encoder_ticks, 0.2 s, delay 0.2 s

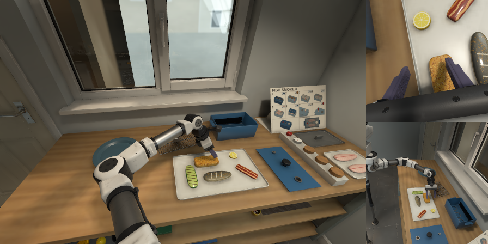R joints -45 82 86 93 81 69 34, 809 -125 62, 10 -50 -86, -98 -19 0, 67. Torso joints 639. Base. Camera 259 4 609, 83 4 -56, 5 -100 0
1538,2981,3026,3105,2974,2829,2435,67,639,0,0,2048

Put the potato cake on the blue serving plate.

1459,2985,3021,3181,2963,2843,2432,70,639,0,0,2048
